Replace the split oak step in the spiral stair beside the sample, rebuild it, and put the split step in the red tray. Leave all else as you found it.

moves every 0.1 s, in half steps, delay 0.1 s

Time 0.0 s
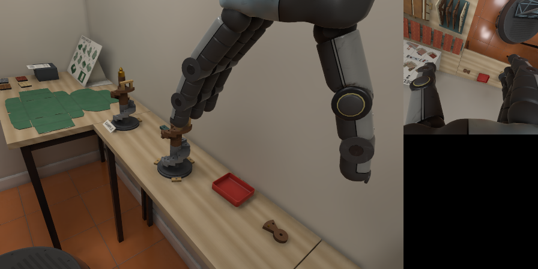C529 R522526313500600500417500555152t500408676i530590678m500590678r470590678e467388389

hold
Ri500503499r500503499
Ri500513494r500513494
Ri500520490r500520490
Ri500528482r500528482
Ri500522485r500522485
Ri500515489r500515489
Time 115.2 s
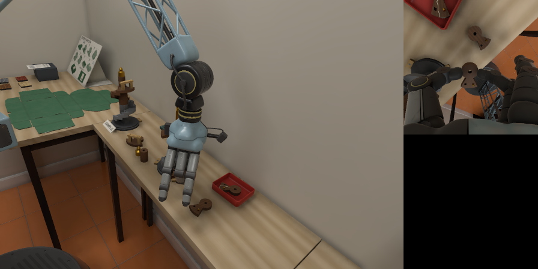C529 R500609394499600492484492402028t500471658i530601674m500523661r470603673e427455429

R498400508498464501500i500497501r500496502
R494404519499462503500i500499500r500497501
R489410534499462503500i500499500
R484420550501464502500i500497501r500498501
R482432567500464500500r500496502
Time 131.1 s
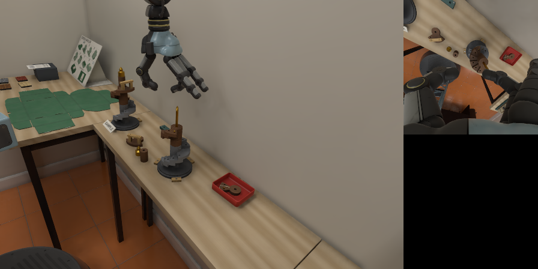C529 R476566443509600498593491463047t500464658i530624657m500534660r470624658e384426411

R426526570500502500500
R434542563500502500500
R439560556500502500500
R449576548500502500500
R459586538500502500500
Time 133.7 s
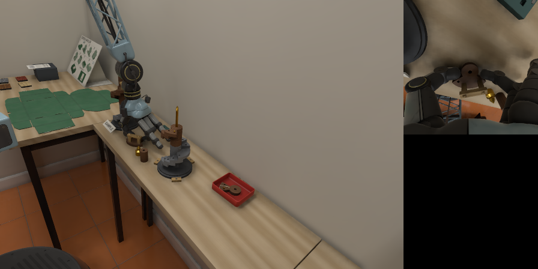C529 R449631469510599495590489457040t500467658i530624657m500530660r470623658e401455454

R500498500t500505500m500495500
Rt500504500m500495500
Rt500503500m500495500
Rt500500499m500497499r500501499
Rt500503498i500495504m500492496r500498501
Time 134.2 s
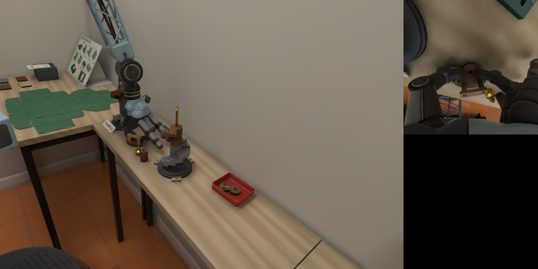C529 R449631469510599496590489457029t500472658i530624657m500524661r470623658e401455453

Rt500507496i500493506m500486493r500494505
Rt500508496i500493506m500485492r500492507
Rt500510496i500492506m500484492r500493505
Ri500492506m500483492r500494504
Ri500492506r500495503
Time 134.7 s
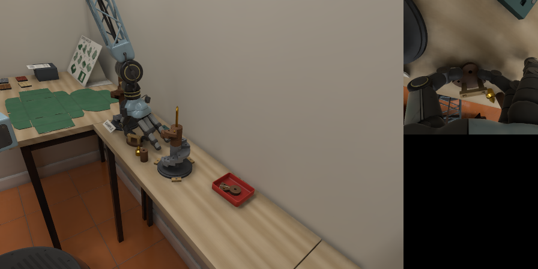C529 R449631469510599496590489457029t500472658i530615665m500524660r470612667e401455453

R500494500i500492505r500493504
R500486500i500492505r500492505
R500472500i500492505r500492504
R502458499500498500500i500492504r500493504
R503432496500486500500
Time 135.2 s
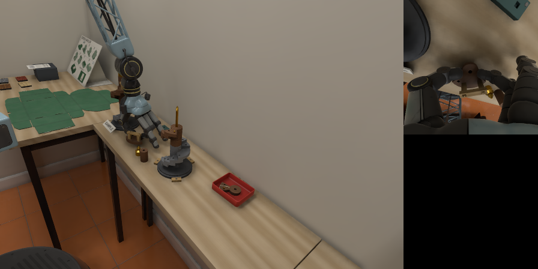C529 R449627469510599496590489458029t500472658i530604672m500524660r470602673e399453452

R504410495500472500500i500496502r500495502
R509400491500464500500i500495502r500497501
R513400486498464501500
R521402480498464501500r500498501
R527404474499464503500
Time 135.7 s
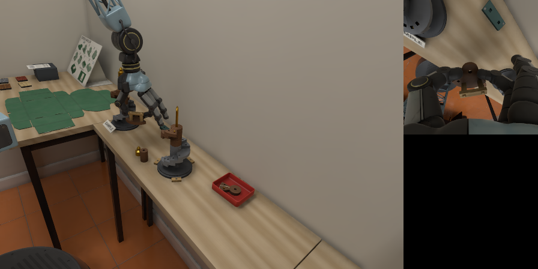C529 R451602467511599499598489484029t500472658i530595676m500524660r470597676e390438435

R535408467501464502500
R542414461500464500500
R548424454498464501500
R555434447498464501500
R563444440500464500500
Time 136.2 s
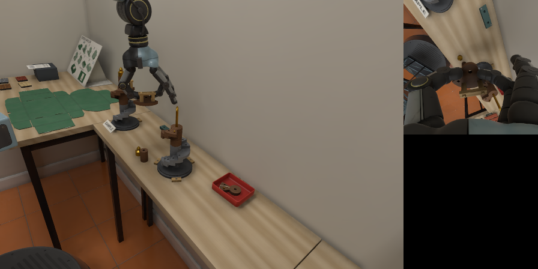C529 R462579457510599503598490518029t500472658i530595676m500524660r470595676e387427413

R566452437500464500500
R571462434500466500500
R573472433499466503500
R574482430499464503500
R569490435500466500500
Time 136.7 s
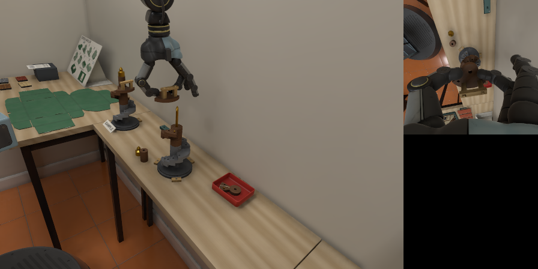C529 R480568439507600506586490550029t500472658i530595676m500524660r470595676e391425401

R551502452499474498500
R531510469499484498500
R513510486500492500500
R504504495
R500500500499500498500
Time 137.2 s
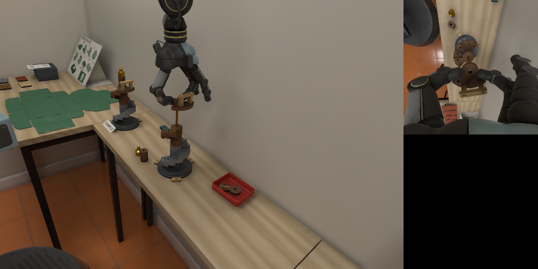C529 R490569429506600508576490564029t500472658i530595676m500524660r470595676e399427398

hold
hold
hold
R499502503
R499506503498500501500
R501512502
